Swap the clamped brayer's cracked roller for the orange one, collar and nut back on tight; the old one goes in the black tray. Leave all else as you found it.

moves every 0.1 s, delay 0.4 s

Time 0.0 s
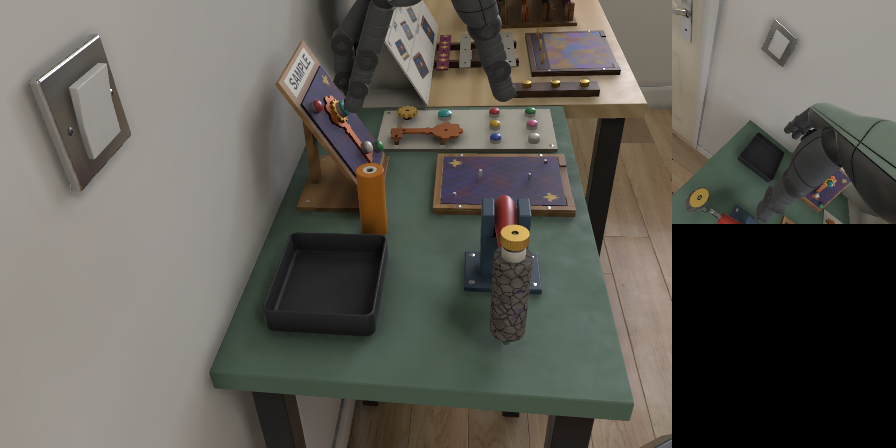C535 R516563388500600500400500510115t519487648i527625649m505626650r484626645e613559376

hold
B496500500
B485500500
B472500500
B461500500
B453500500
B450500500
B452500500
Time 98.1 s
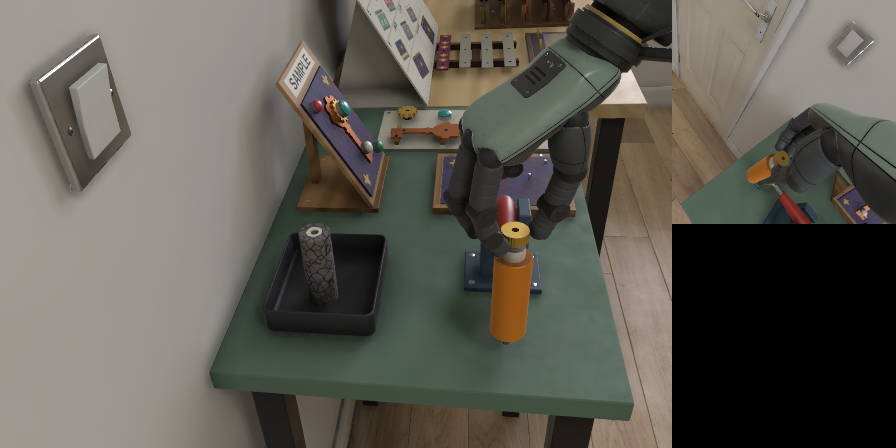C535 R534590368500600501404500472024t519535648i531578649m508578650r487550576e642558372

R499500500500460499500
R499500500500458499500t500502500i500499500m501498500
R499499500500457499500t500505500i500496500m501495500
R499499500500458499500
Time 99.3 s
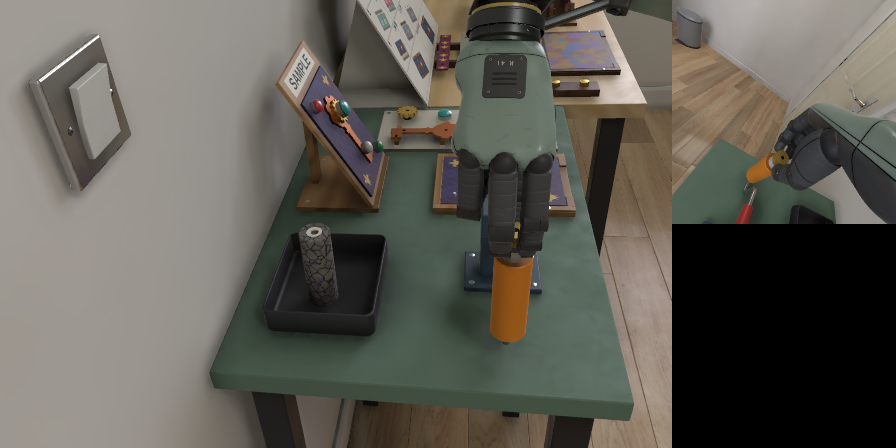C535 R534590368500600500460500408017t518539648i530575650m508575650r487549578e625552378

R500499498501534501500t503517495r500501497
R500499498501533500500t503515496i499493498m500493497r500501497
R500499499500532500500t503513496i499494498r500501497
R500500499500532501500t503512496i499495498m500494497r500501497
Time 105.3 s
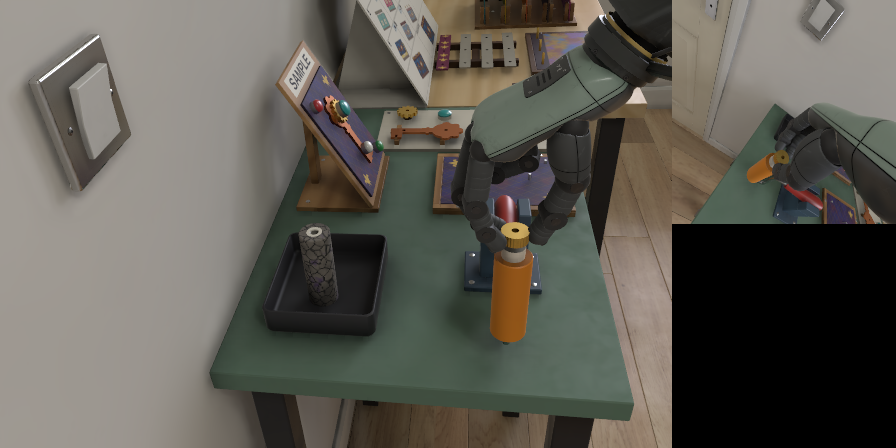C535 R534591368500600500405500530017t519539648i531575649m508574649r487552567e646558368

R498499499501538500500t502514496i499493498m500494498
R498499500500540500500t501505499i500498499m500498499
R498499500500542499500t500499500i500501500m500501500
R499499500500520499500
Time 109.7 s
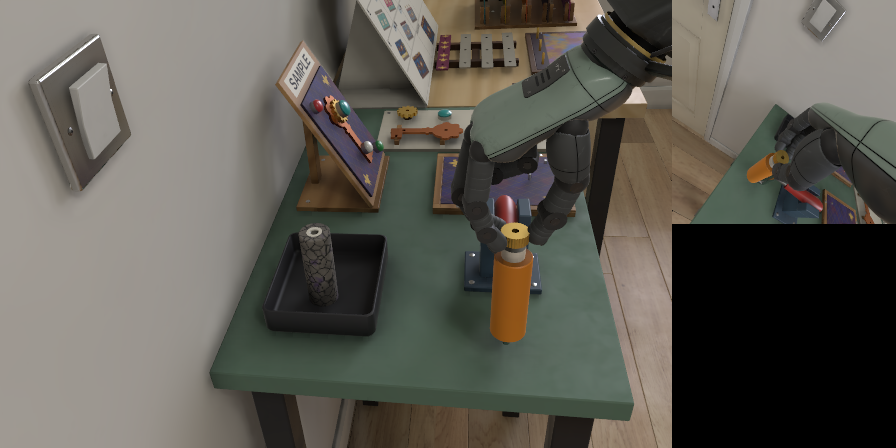C535 R534591368500600500404500529016t519539648i531575649m508573650r487551568e646558368

R498499499500538500500t502513496i499494498m500493497
R498499499500540500500t501505499i500498500m500497499
R498499499501542499500t500499500i500501500m500501500
R498499499501523499500
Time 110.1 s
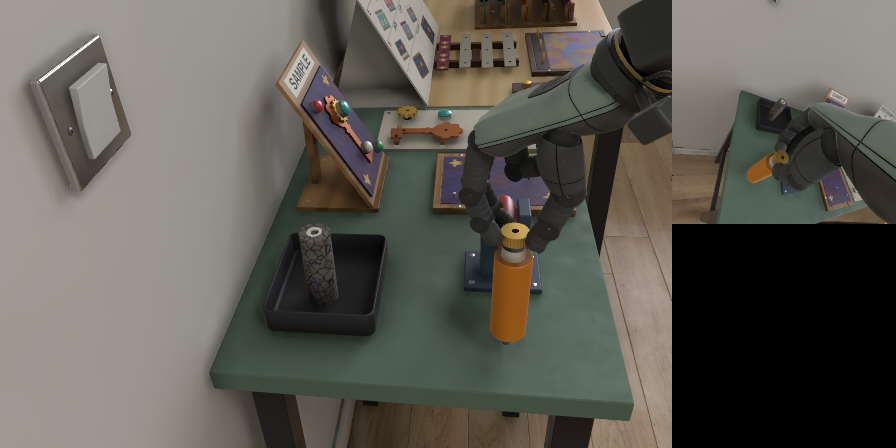C535 R534591368500600500431500573016t519539648i531575649m508573650r487551567e638556363

R499499500500489500500i500501500m500501500
R501499500500466500500t501500500i500501500
R502499501500461500500t500499500i500502500m500501500
R501499501500462501500i500501500
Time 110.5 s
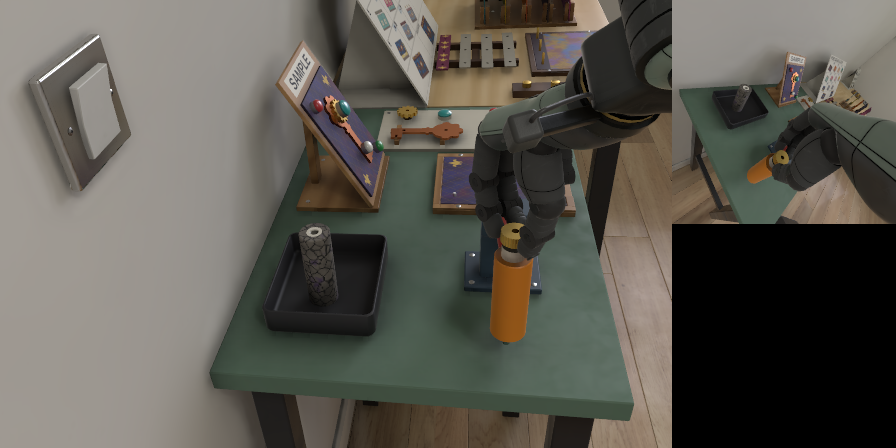C535 R534591367500600500482500598019t518537648i531576649m508575650r487551567e625551359

R499500500500463501500
R499501500500465501500r500499501
R500500500500467501500t500499500i500499500m500501500r500498505
R501500501499467500500
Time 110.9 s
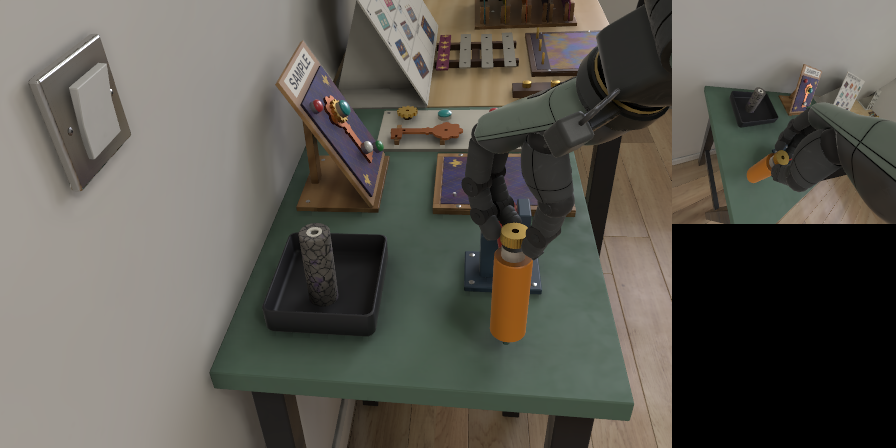C535 R534590368501600500439500579022t519536648i531577649m508576650r487551567e638556364

R501500501499468500500
R500500501499469501500m500501500r500500503
R499500501499468501500i500501500r500500503
R500500501499468500500
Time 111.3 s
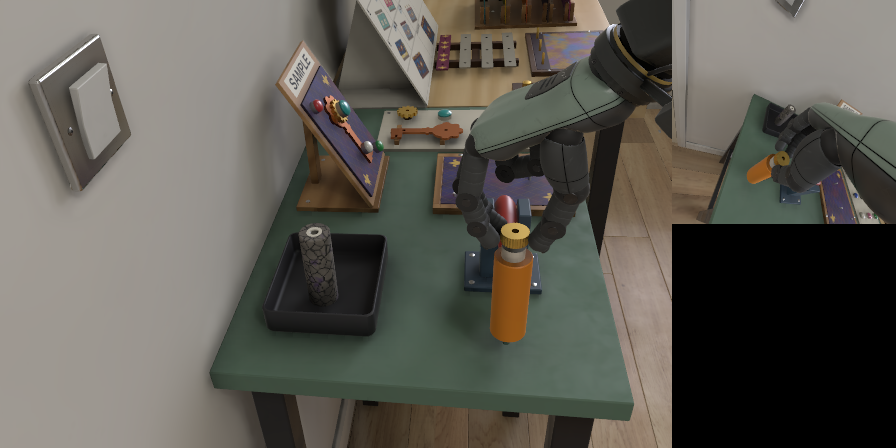C535 R534590367500600501407500537023t519535648i531577649m508577650r487550570e646558368

R500500500499469500500r500499503
R500500500499469500500r500499504
R499500501500467499500t501499500r500499504
R499500501500465499500
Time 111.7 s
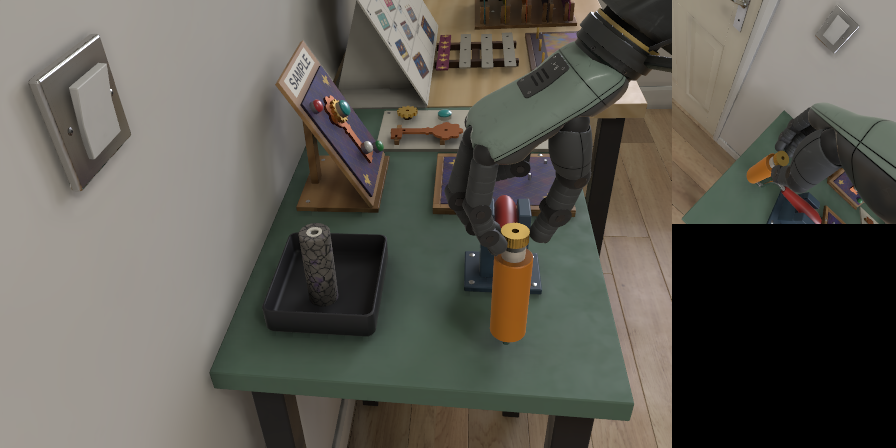C535 R534590368500600500401500488024t519535648i531577649m508578650r487549574e645558371

R499500501499463499500
R500500501499461499500r500500501
R500500501500459499500i500501501m500499500
R499500500500457499500t500503501i500498501m500495500
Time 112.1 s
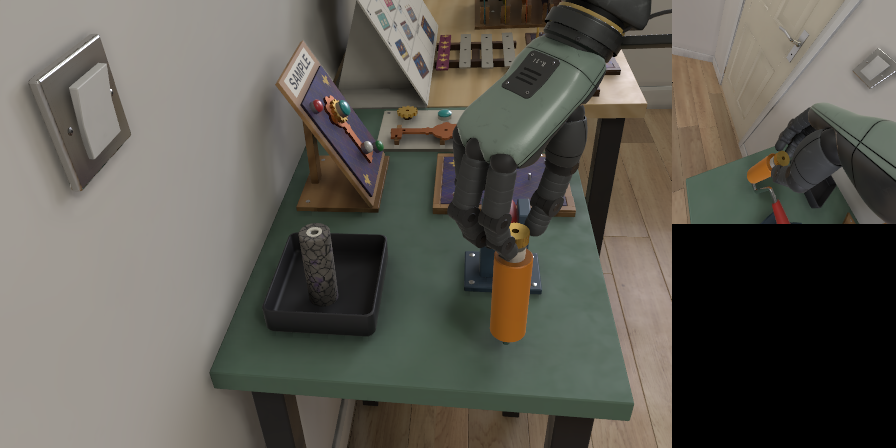C535 R534590368499600501419500442024t519534648i531578649m508578650r487548578e636556375

R499499500499456499500t500504500i500496500
R499499500499464499500t500505500i500495500
R500499500500482499500t500504499i499497499m500498499
Rt501510497i498494498m500496498r500501497
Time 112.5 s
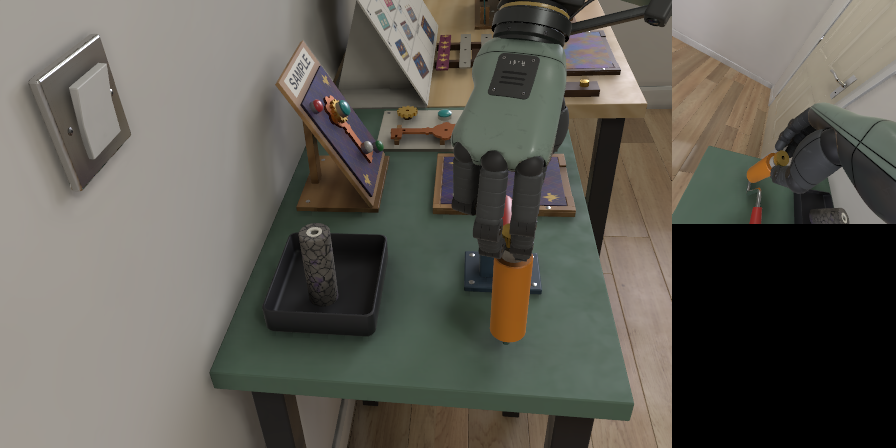C535 R534591368499600501467500406025t520534648i531578650m508578650r487548579e619549380

Rt501516495i498492497m500494497r500500496
R501499500500500499500t501514496
Rt502516496i499491498m500492497r500500497
Rt502516495r500500497
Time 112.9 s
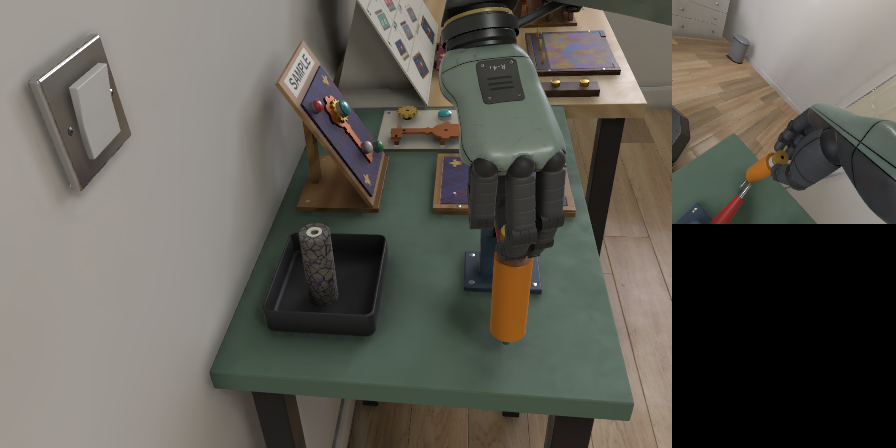C535 R533591368499600499508500400019t520537649i531576650m508574650r487548579e610543381

R501499500500509500500r500500497
R501499500500527500500t502514496m500494498r500501497
R502499500500539500500t502512497i499493498m500495498r500501497
R502499499500543500500t501511497r500501497
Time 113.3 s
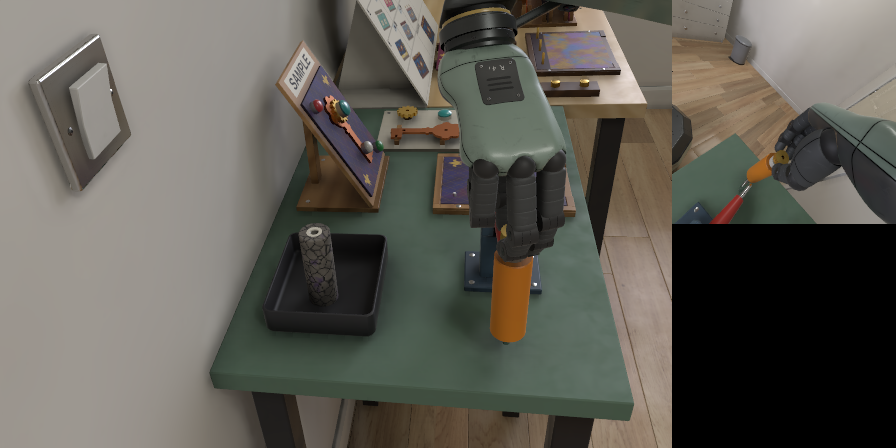C535 R533591368500600499508499400017t519538648i531575650m508573650r487549575e609543381

R501500499500543500500t501509497i499494498m500496498r500501497
R501500499501541501500t502509498i499495498
R501499499501539501500r500501498
R501499499500537501500t503511497i499494498m500495498r500502499
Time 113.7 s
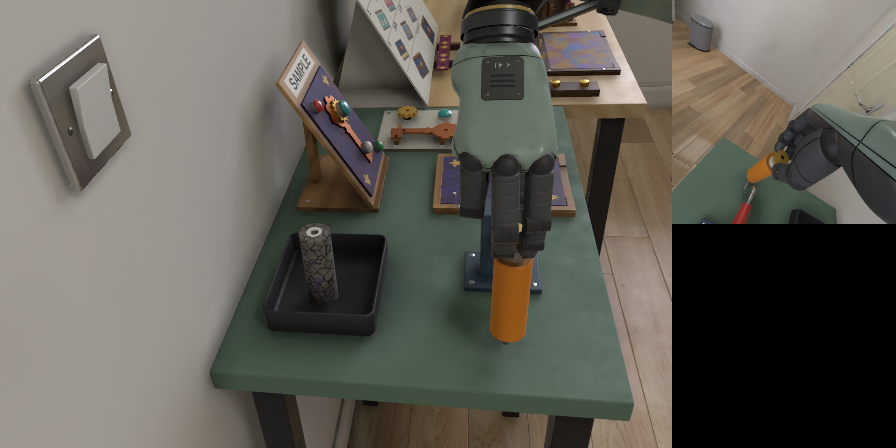C535 R533591368500600500466500406017t519538648i531575650m508573650r487549571e623551379

R501499499500535501500t503512497
R501499499500533500500
R500499499500532500500
R500499498501532501500
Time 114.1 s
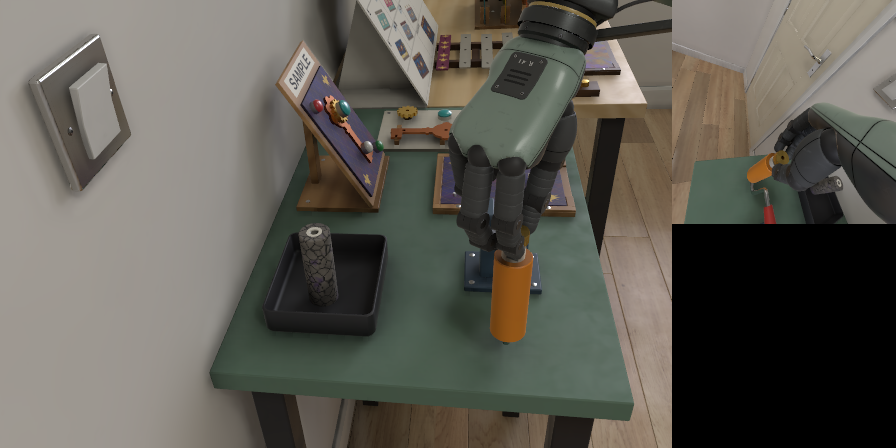C535 R534591368500600500418500443018t519537649i531575650m508573650r487551568e639557374

R500499498501532501500
R500499499501532500500
R500499499501532500500
R499499498500532500500
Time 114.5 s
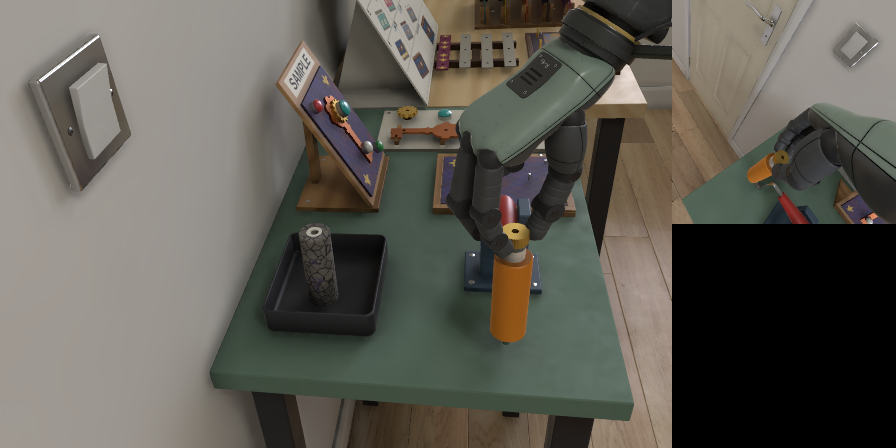C535 R534591368501600499400500491017t519538649i532575650m508573650r487552568e646558370

R499499498500533500500
R499499499501534500500
R499499499501536500500
R499499499501537500500t503510497
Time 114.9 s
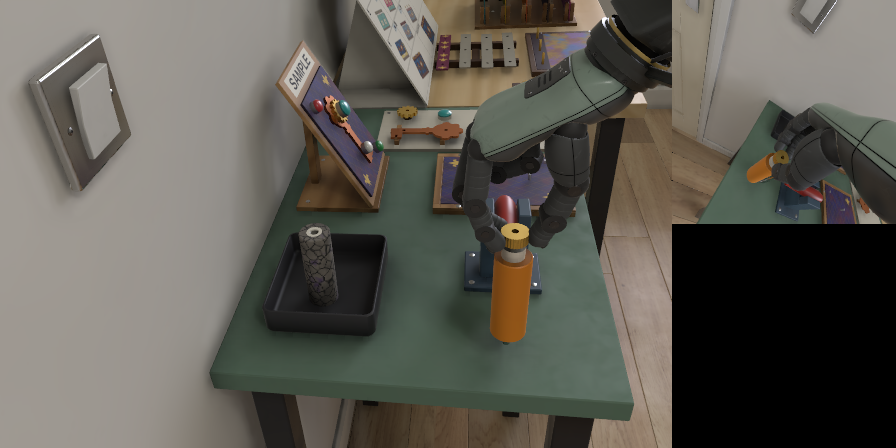C535 R534591368500600500406500533017t519538649i532575650m508573650r487552568e646558368

R498499499501539500500t501504499i499497499m500498499
R498499499500541499500t499500500i500501500m500501500
R498499499500529499500t500499500
R499499499501496499500i500501500m500501500
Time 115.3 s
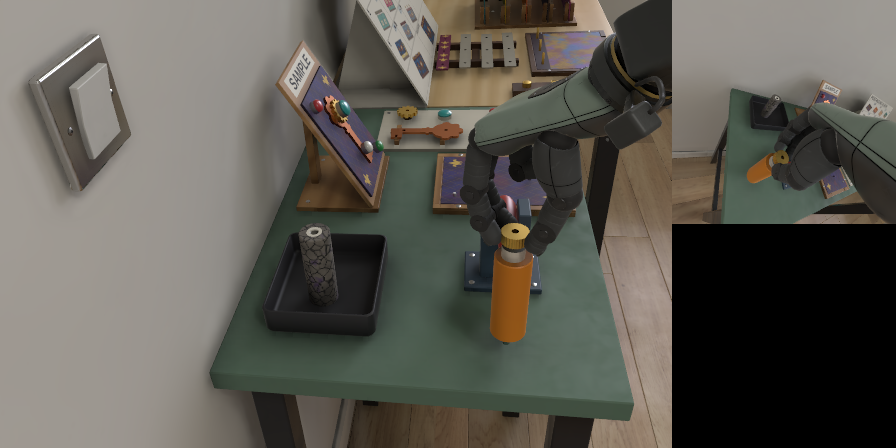C535 R534591368499600500440500580017t519538649i532575650m508573650r487552568e636556362

R500499500500469499500i500501500m500501500
R502499501500461500500t500498500i500503500m500501500
R501499500500461501500t500498500i500502500m500502500
R500500500500462501500
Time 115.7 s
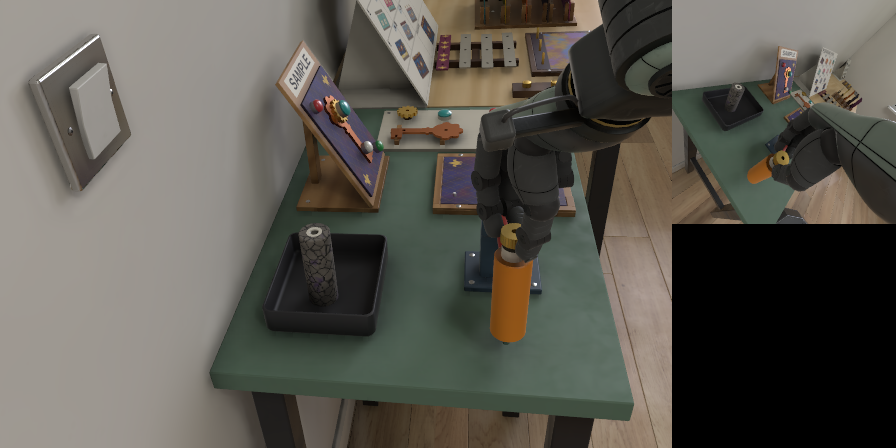C535 R533591367500600500481500598020t519536649i532576650m508575650r487552568e627552359

R500501500500465500500m500502500r500498503
R500501501499467500500r500497507
R500500501499467501500i499500500r500497508
R501500501499468501500r500498507
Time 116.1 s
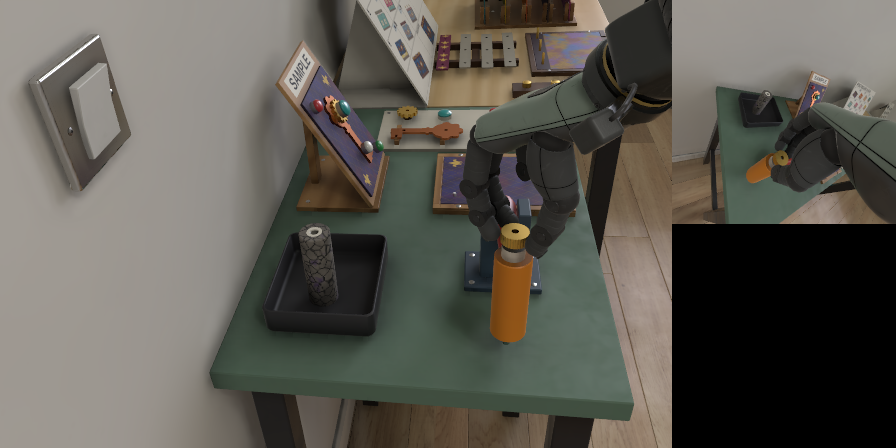C535 R534590368500600500430500571024t519534649i532578650m508577650r487552568e641557365

R501500500499468501500r500499505
R500500500500468500500
R499501501500469500500r500500502
R499501501499469500500
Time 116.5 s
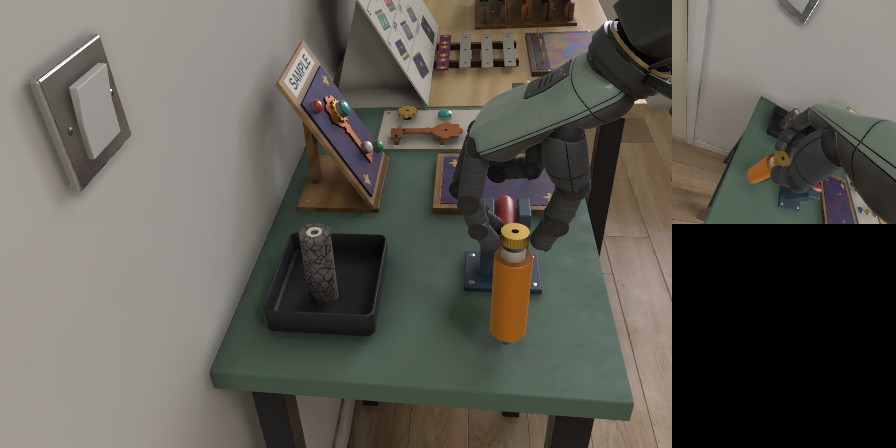C535 R534590368500600500404500527025t519534649i531578650m508578650r487549575e646558368

R500500501499468500500
R500499501499467500500
R500500501499465499500
R499501500500464499500
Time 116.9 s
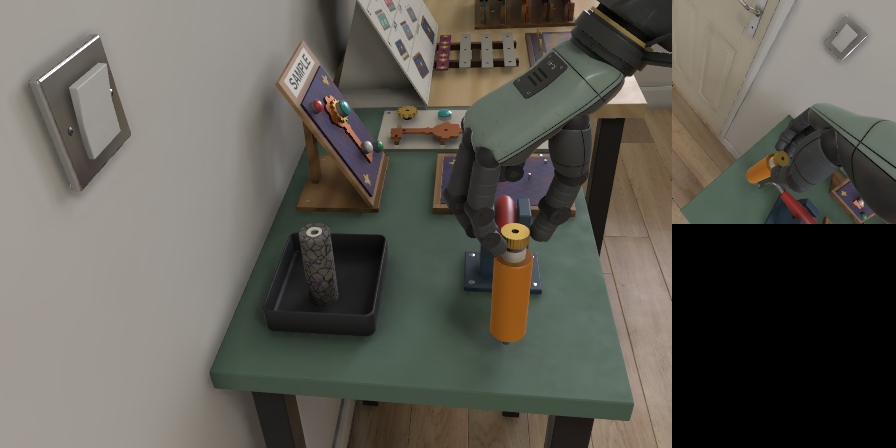C535 R534591368500600501402500479025t519534649i531578650m508578650r487548579e644558371

R499500500500462499500
R500500501500459499500
R500500501499457499500t500504500i500497500m500496500
R499500500499456498500t500505500i500495500m500494500
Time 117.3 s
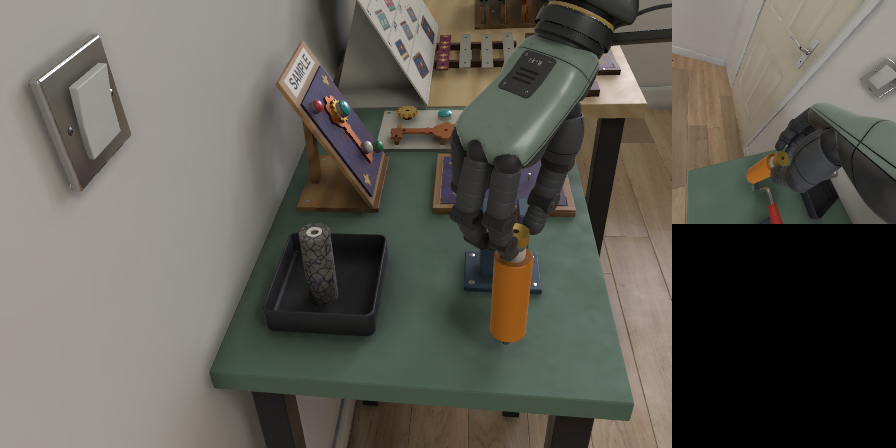C535 R534591368499600500426500433025t519534649i531578650m508578650r487548579e633555376

R499499500500467498500t500505500i500495500
R500499500500501499500t500505498i500498499m500498498
R501499500500532499500t501512496i499494498m500496497r500500497
R503499500500543499500t502515495i498493497m500495497r500500496
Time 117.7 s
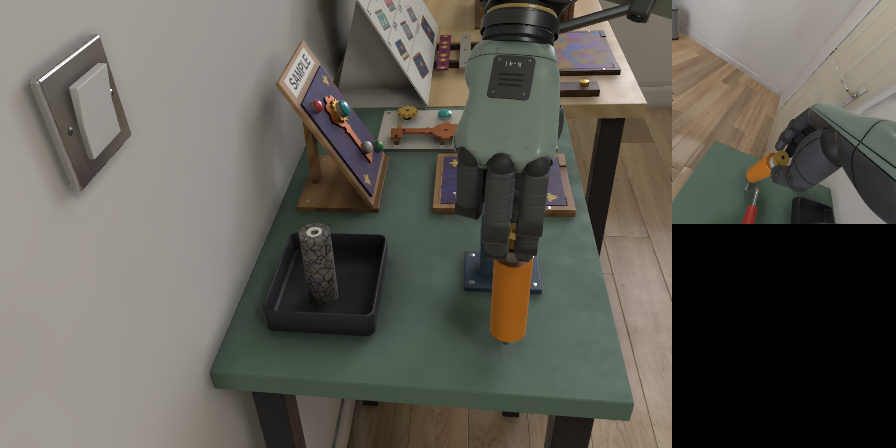C535 R534591368499600500481499402022t519536649i531577650m508576650r487548579e615546380

R502499499500543500500t503517495i498492497m500494497
R501499499500541500500t504517495i498491497m500493497r500500496
R501499498500539500500t504518495i499490497m500492497
R501499498500538501500r500500497
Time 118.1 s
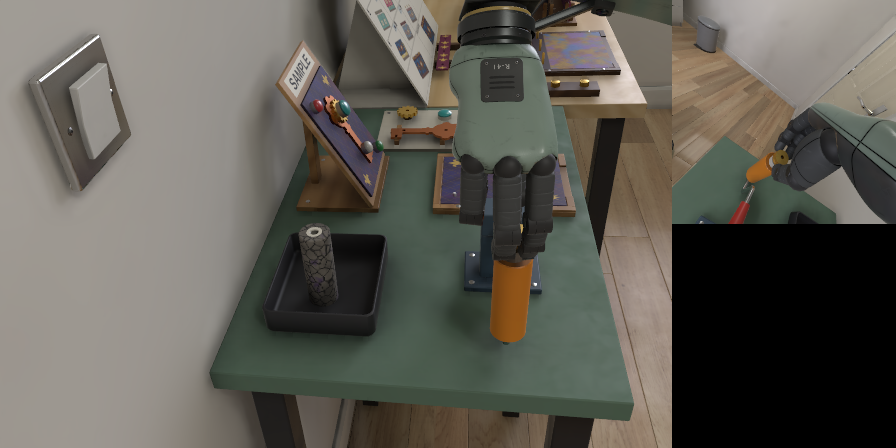C535 R533591368500600500477500403018t519538648i531576650m508574649r487548579e618548380

R501499498500536501500r500501497
R501499498501533500500
R500499498501532500500r500501497
R500499498500532501500t504516495m499493498r500501497
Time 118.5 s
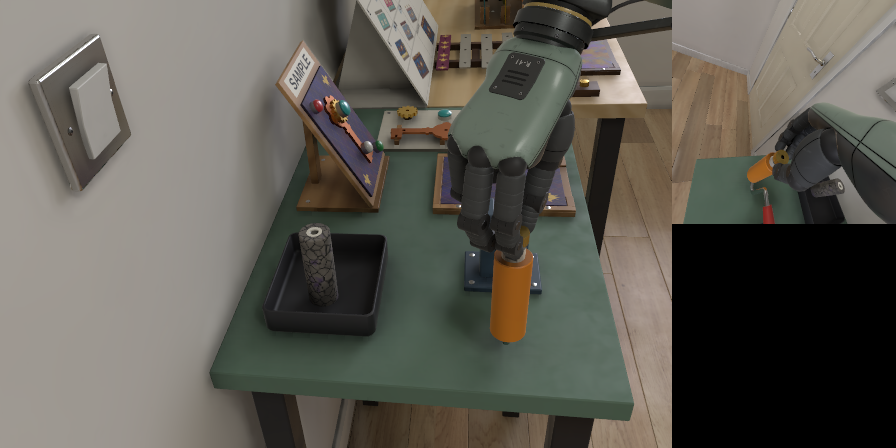C535 R534591368501600500419500441016t518539648i531575649m508573649r487548573e638556374

R500499498500532501500
R500499498500532500500
R499499498501533500500t504515496i498491498m500495498r500502499
R499499498501533500500
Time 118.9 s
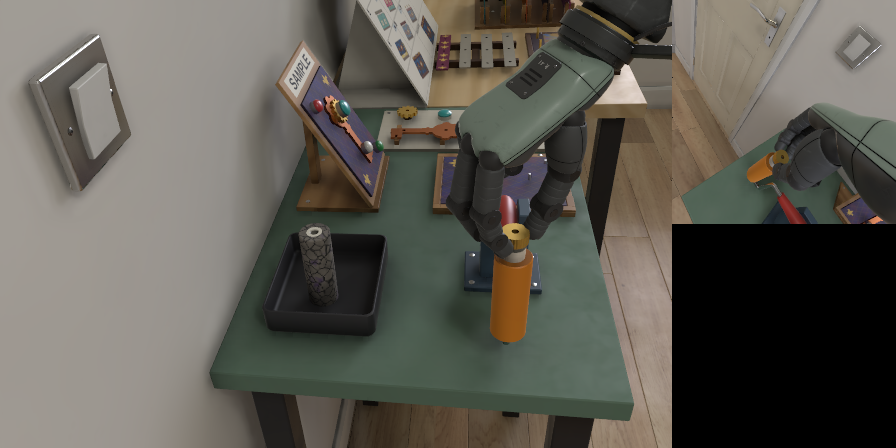C535 R534591368500600500401500488016t518539648i531575650m508573649r487549570e646558370

R499499498500533500500t503514496m500496498
R499499498500534500500t503513496i498492497
R498499498501536500500t503512496m500497498
R498500499501537499500t503511497i499493498m500497499
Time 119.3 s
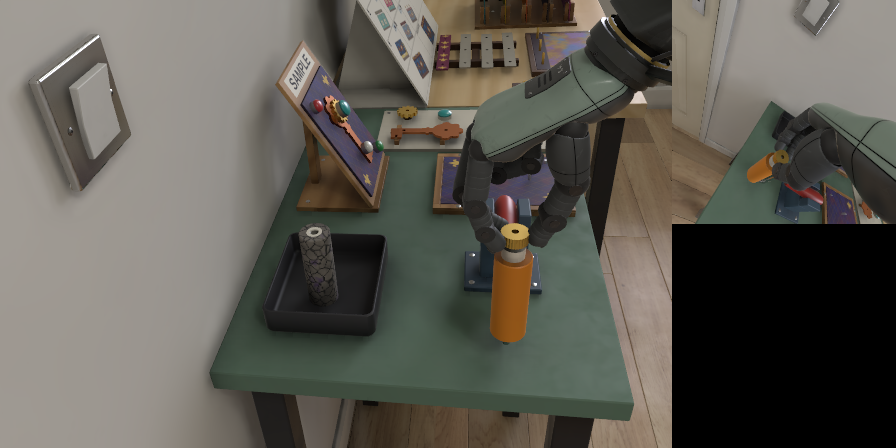C535 R534591368500600500407500536016t519539648i531575650m507573649r487551568e646558367

R498499499500539499500t502506498i500496499m500499499
R498499499500541500500t500501500i500500501m500500501
R498499499501534500500t500500501i500501500
R498499499501503499500t501500500m500501500
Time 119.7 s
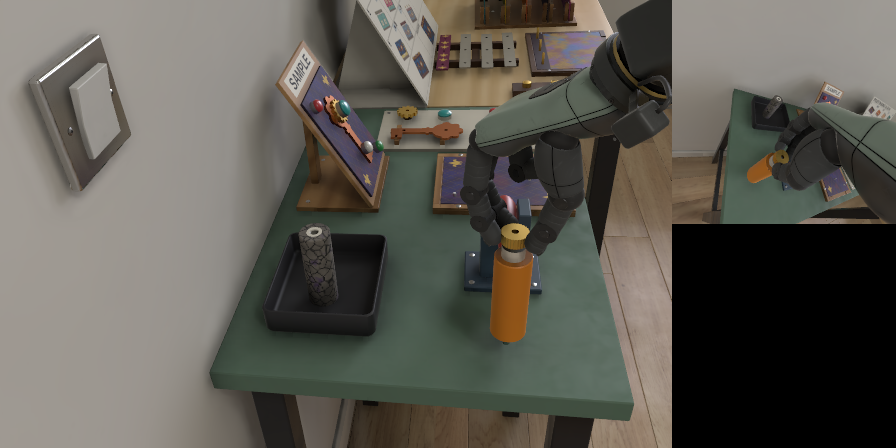C535 R534591368500600500438500578017t519538648i531575650m507573649r487552567e636556363

R499500500500473499500t501500500i500501500
R501499501500462500500t501499499i500502500m500501499
R501499500500461501500t500499499m500502499
R500500500500462501500m500502500
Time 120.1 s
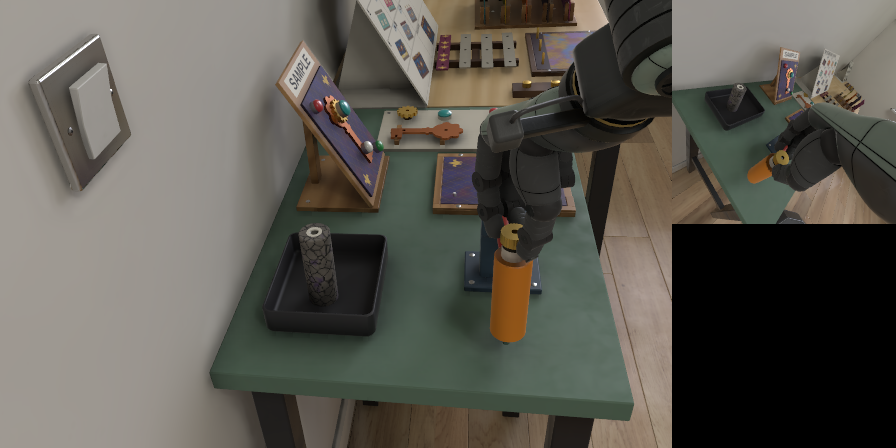C535 R533591367499600500482500598020t518537649i531576650m507574650r487552567e626552359

R500501500500464500500t500499500
R500500501500467500500r500499503
R501500501500468501500r500498505
R501500501499468501500
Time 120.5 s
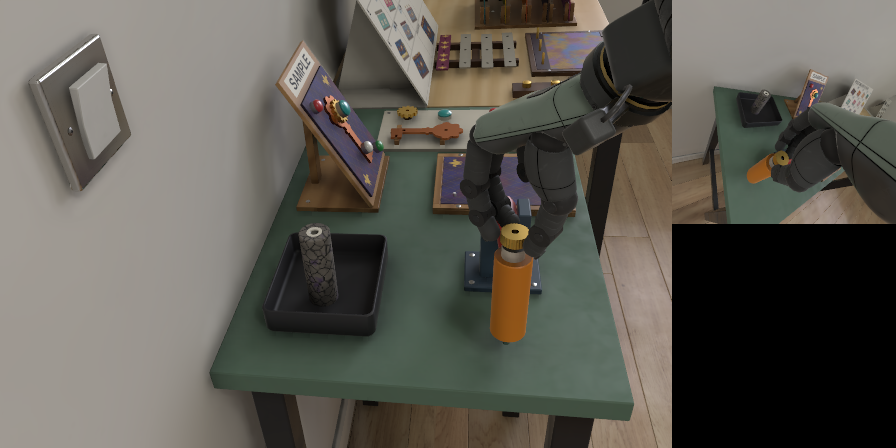C535 R534591368500600500432500573023t519535648i531578650m507576649r487552567e640557364

R501500501499468500500r500499505
R500500500499468500500m501501500r500499505
R499501500499469500500r500499506
R500501501499469500500
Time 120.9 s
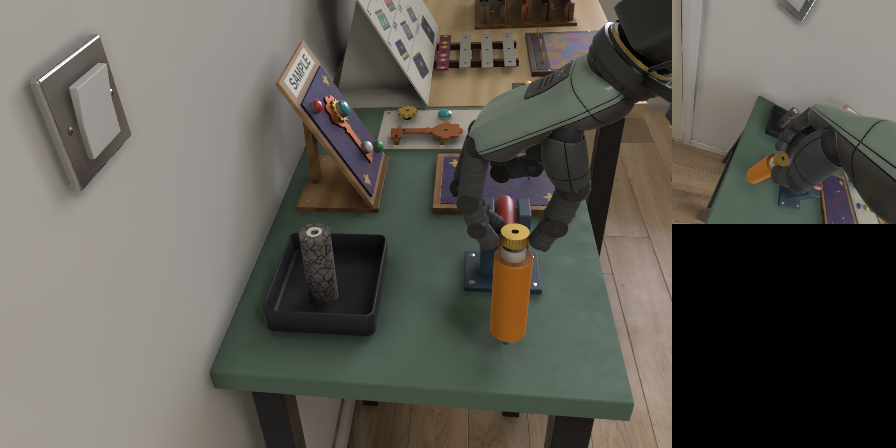C535 R534591368500600501405500530024t519535648i531578650m507577649r487550571e646558368

R500500501499468500500
R500500501500467500500r500500501
R500500501500466499500r500500501
R499500501499464499500
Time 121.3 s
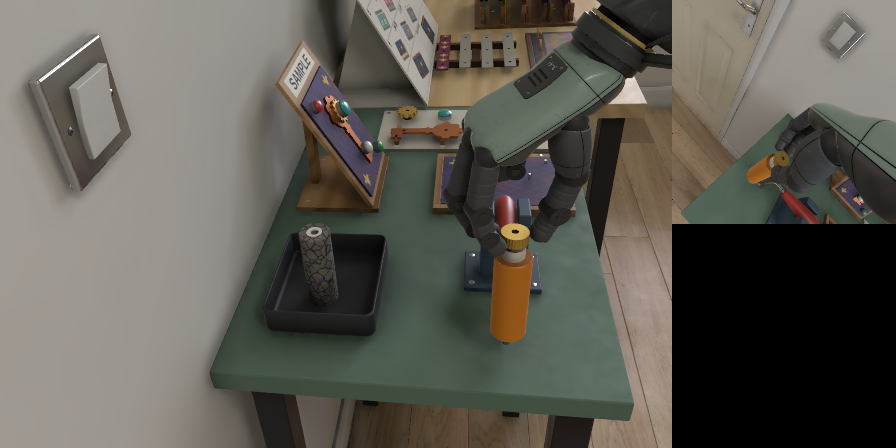C535 R534591368500600500402500482025t519535648i531578650m508578649r487549578e644558371

R499500501499462499500
R499500500500460499500
R499500500500458499500t500501501i500497500m500498501
R500500500500456499500t500504501i500495500m500496501
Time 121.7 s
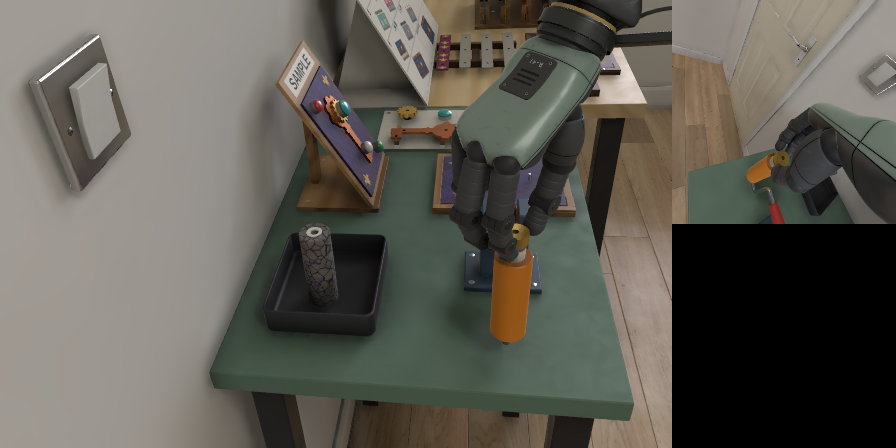C535 R534591368499600501424500435025t519535648i531578650m508578649r487549579e634555376

R500499500500459499500t500504500i500495500m500495500
R500499500500475498500t500502499i499499499m500499499
R500499500500491498500t501508497i499496498m500498498r500500498
Rt501513496i499494498m500496498r500500496
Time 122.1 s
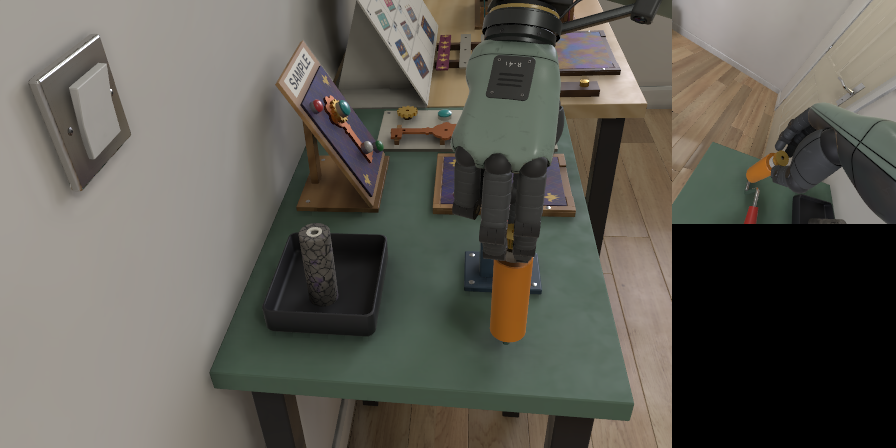C535 R533591368499600500477500403023t519535649i531577650m508577650r487549579e616547380

Rt501517495i499491498m499493497
R501499500500504500500t502518495m499492497r500500497
R501499500500519500500t502518495i498490497m500491497r500500497
R501499500500536500500i498490497r500500497
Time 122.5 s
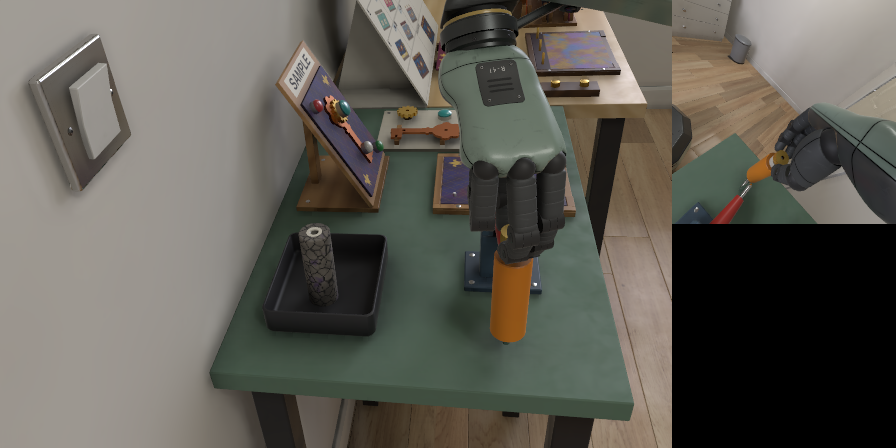C535 R533591368500600500508500400019t520537648i531575650m508575649r487549578e609543381

R502499499500543500500m500493498r500500497
R502499499500543500500t502516495i498491497m500494497r500501497
R501500499500541500500t502514496r500501497
R501500499500539501500t503513497i499493498m500494498r500501497
